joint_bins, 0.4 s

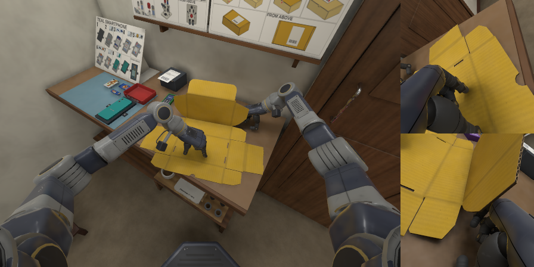R joints 25 68 -57 26 92 -78 -73, 637 -207 8, -12 10 -99, 41 91 5, 30, tips 16 16 107, 16 78 108, 6 44 74, -10 40 66, -21 39 60. L joints 28 58 -75 79 85 -73 -58, 480 20 22, 5 0 -100, 14 99 0, 47, tips 15 -3 127, 15 -87 128, 6 -43 73, -10 -41 65, -21 -39 59. Torso joints 550. Base. Head 0 50. Camera 116 4 587, 64 0 -77, 0 -100 0

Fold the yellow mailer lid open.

92 141 127 89 123 123 122 79 128 128 128 128 128 128 128 128 128 128 128 128 128 128 128 124 122 127 117 125 133 120 15 129 113 126 130 144 126 128 128 126 128 128 126 129 127 126 128 128 128 128 128 128
